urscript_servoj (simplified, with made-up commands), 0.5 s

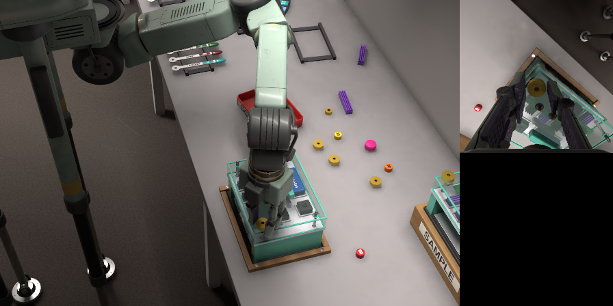R joints 13 110 88 97 69 90 -149, 450 -461 128, 0 0 -100, -63 78 0, 31. Torso joints 619. Base. Camera 164 -1179 1135, 20 65 -73, 96 -29 0
servoj([0.2347, 1.9271, 1.5336, 1.6902, 1.2122, 1.5645, -2.6058])
rq_move(190)
set_torso([0.619])
set_base([0.000, 0.000, 0.0000])

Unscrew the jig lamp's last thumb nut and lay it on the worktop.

servoj([0.2377, 1.8840, 1.4970, 1.6909, 1.2504, 1.6044, -2.1302])
rq_move(184)
set_base([0.000, 0.000, 0.0001])
